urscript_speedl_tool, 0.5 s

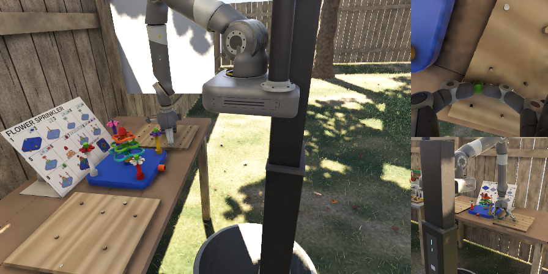R -203 551 1098, 0 100 3, -18 -3 98, 11, tips 0 -20 157, 30 119 162, 0 14 159, -30 119 161. Base. Camera 559, -2 43 90, 100 5 0

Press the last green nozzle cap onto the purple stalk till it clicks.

speedl(in_tool([0.007, 0.003, -0.102, 0.00, 0.00, 0.00]), a=5)
rq_move(255)
set_thumb([0.000, 0.004, -0.002])
set_index([0.000, -0.025, 0.016])
set_middle([0.000, -0.005, -0.003])
set_ring([0.000, -0.024, 0.016])
set_base([0.000, 0.000, 0.000])
